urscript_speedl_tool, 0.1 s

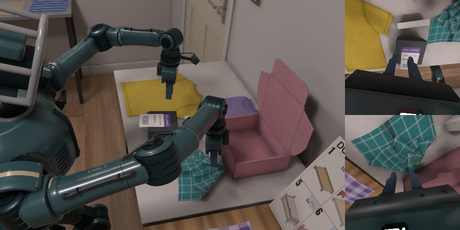R 159 751 742, 11 99 0, 14 -2 99, 34. L 10 657 977, -1 100 -1, -11 -1 -99, 29. Base. Camera 830, 2 61 79, 100 -3 0

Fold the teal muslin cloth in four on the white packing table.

speedl(in_tool([0.014, -0.047, -0.016, 0.12, 0.05, 0.49]), a=5) # right
rq_move(184) # right
speedl(in_tool([0.024, 0.042, 0.013, -0.01, 0.00, 0.59]), a=5) # left
rq_move(188) # left
set_base([0.000, 0.000, 0.00])
